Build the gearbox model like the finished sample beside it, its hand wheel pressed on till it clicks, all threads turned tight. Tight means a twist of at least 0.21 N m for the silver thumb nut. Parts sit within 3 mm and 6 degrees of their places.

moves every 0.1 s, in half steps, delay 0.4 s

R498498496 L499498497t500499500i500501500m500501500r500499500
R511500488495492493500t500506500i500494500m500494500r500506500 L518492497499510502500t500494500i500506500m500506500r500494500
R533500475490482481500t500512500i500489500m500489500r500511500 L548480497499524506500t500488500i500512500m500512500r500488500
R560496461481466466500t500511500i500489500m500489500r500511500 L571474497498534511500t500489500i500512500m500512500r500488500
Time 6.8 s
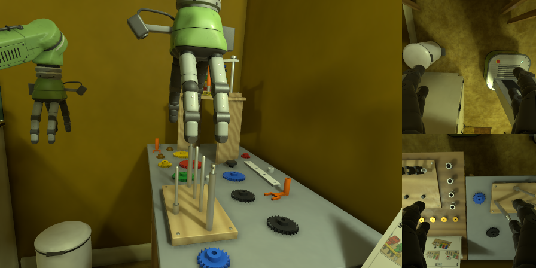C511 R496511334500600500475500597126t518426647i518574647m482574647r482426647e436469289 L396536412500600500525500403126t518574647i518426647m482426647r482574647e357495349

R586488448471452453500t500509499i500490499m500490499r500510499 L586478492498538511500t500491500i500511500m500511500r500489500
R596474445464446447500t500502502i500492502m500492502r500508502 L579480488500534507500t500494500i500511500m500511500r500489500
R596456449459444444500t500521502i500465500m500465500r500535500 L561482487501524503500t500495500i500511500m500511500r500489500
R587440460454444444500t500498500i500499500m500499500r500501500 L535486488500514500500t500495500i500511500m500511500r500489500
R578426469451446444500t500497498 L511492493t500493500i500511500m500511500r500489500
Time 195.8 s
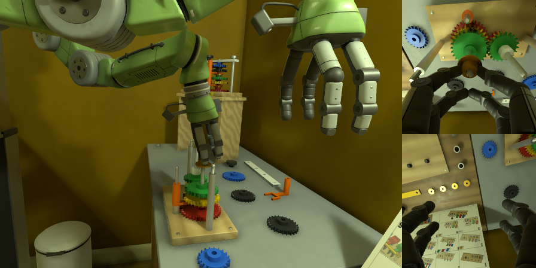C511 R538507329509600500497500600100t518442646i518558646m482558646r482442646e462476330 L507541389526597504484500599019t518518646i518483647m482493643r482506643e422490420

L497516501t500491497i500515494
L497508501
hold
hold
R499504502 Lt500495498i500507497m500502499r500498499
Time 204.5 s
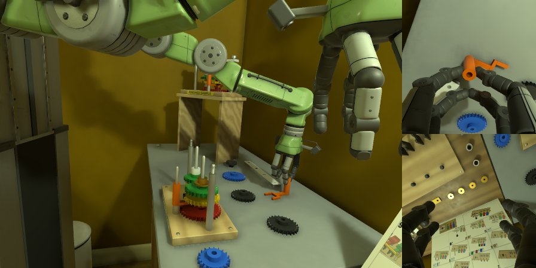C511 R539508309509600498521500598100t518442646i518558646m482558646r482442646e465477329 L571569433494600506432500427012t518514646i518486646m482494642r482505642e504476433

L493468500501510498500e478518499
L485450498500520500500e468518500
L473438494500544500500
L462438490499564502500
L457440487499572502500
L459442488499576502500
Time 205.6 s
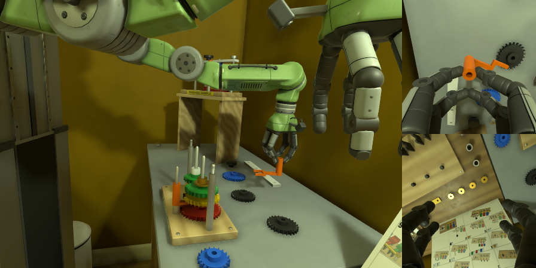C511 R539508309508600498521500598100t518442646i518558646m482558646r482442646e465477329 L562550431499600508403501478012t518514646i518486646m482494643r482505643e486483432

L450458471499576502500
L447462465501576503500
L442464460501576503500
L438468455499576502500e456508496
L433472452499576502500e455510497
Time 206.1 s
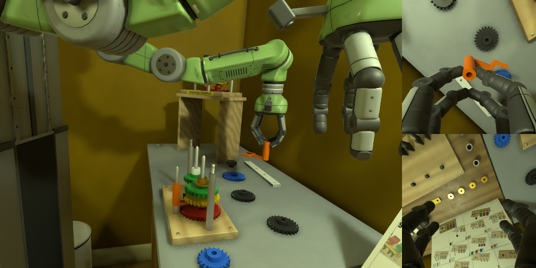C511 R539508309508600498521500598100t518442646i518558646m482558646r482442646e465477329 L552536425505600506411501546012t518514646i518486646m482494643r482505643e473484431

L428476449501574503500
L424480444501576503500
L417486440499576502500
L411490435499576502500
L407492433499576502500
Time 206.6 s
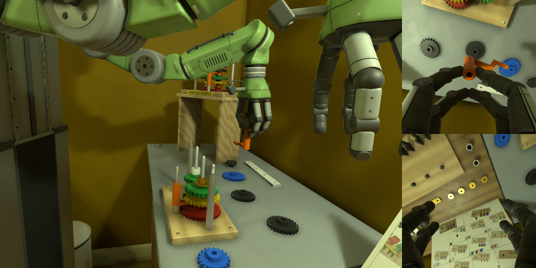C511 R539508309508600498521500598100t518442646i518558646m482558646r482442646e465477329 L534526413508600502469500595012t518514646i518486646m482494643r482505643e456486430

L405496433499576502500
L405498436499572502500
L410502439499568502500
L423506449499558502500
L438508460499546502500
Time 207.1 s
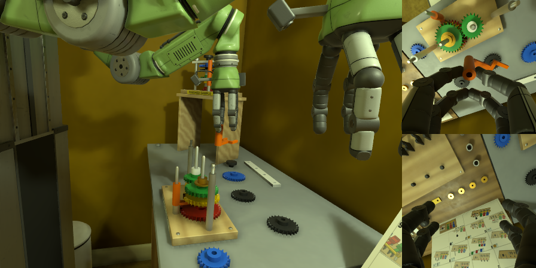C511 R539508309508600498521500598100t518442646i518558646m482558646r482442646e465477329 L514522398508600498531500595012t518514646i518486646m482494643r482505643e445487432

L456512472498532503500
L472512484498520503500
L485508494
L492502498500502500500
hold
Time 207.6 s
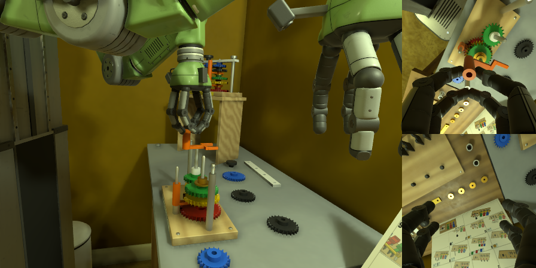C511 R539508309508600498521500598100t518442646i518558646m482558646r482442646e466477329 L493523383507600494577499563012t518514646i518486646m482494643r482505643e437489437

hold
L500516500500498500500
L500532500500494500500
L500534500
L500526500
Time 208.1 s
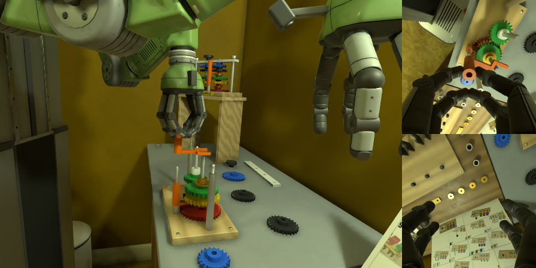C511 R539508309509600498521500598100t518442646i518558646m482558646r482442646e466477329 L489525381505600493583500556012t518514646i518486646m482494643r482505643e436490437

L497516501
hold
hold
hold
hold
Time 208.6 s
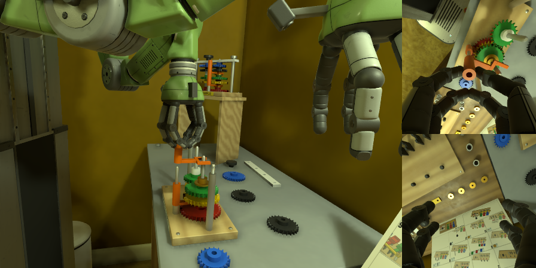C511 R539508309509600498521500598100t518442646i518558646m482558646r482442646e466477329 L490531381505600493581500558012t518514646i518486646m482494643r482505643e436493438

L499500502
L499502502
L497504501
L497508501
L497508501
L499508502
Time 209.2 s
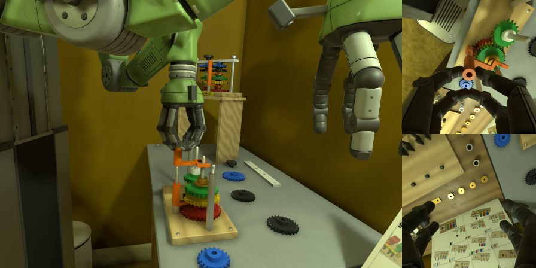C511 R539508309509600498521500598100t518442646i518558646m482558646r482442646e466477329 L490532381505600493581500558012t518514646i518486646m482494643r482505643e436494438

L499508502
L497508501
L497506501
hold
hold
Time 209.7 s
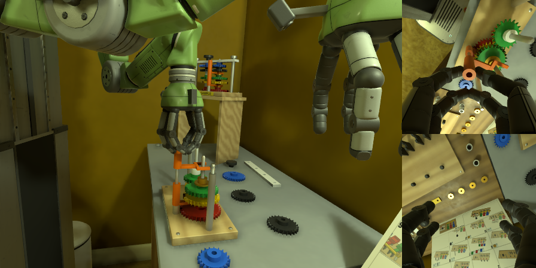C511 R539508309509600498521500598100t518442646i518558646m482558646r482442646e466477329 L490534381505600493581500558012t518514646i518486646m482494643r482505643e436494438

hold
L497514501
L497530501
L497532501
L499526502
L499522502
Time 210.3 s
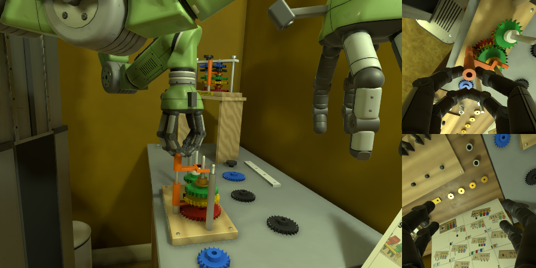C511 R539508309509600498521500598100t518442646i518558646m482558646r482442646e466477329 L490535381505600493581500558012t518514646i518486646m482494643r482505643e435495438

L497516501
L497510501
hold
hold
L499498502t500488496i500517493m500509496r500491496
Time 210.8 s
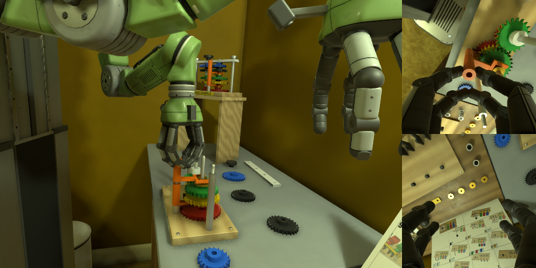C511 R539508309509600498521500598100t518442646i518558646m482558646r482442646e466477329 L490543381505600493581500558012t518514646i518486646m482494643r482505643e434498439

Lt500496499i500506498m500503499r500497499
L498496499t500501500i500499500m500499500r500501500
L498492499i500499500m500499500
L500468500t500502500i500499500m500498500r500501500
L508442502502498501500t500502500i500498500m500498500r500502500
L537440503505490503500t500505500i500495500m500493501r500507501
L573454505508480507500m500490502r500510502
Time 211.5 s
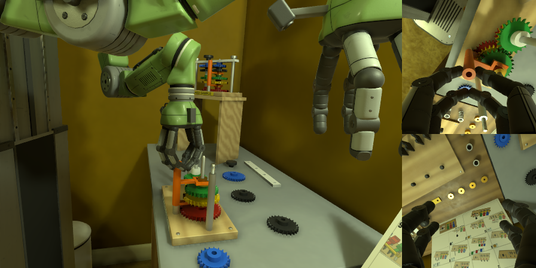C511 R539508309509600498521500598100t518442646i518558646m482558646r482442646e466477329 L490544381505600493581500558015t518515647i518484647m482493643r482507643e435498439

L596480505509472508500m500490503r500510503
L608506505509470508500m500493502r500508502
L608524505508466507500t500501500m500495501
L605532505504462505500r500503501
L600540507502456501500
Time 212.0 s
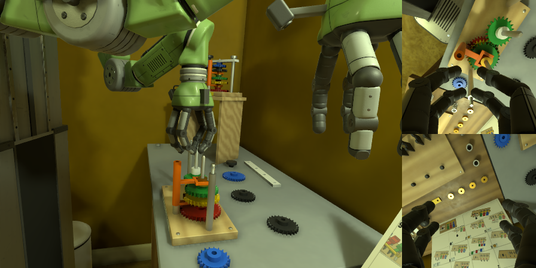C511 R538508309509600498521500598100t518442646i518558646m482558646r482442646e466477329 L501532381502600497575501566025t518520646i518479647m482485645r482514644e446491429

L595548507499452497500
L590556504500448493500
L586560503499446490500
L580562502497450489500
L571560502497454489500
